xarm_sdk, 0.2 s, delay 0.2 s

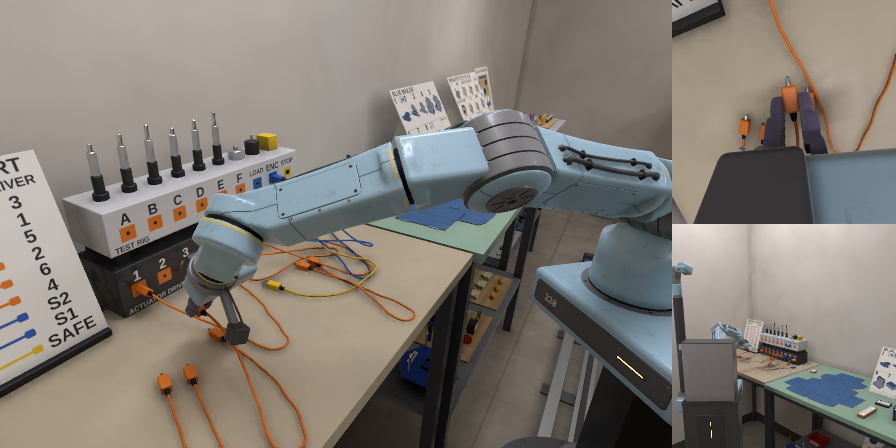R 819 -58 934, 37 -42 -83, -76 -65 -2, 15. Base. Camera 733 525 1325, -20 -89 -41, -98 22 1
arm.set_servo_cartesian([818.9, -57.8, 934.4, -178.9, -33.8, -50.2])
arm.set_gripper_position(173)
base.move(0.0, 0.0, 0.0)

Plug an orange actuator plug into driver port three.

arm.set_servo_cartesian([808.2, -138.8, 944.1, -175.2, -33.1, -50.4])
arm.set_gripper_position(0)
base.move(0.1, 0.1, 0.0)
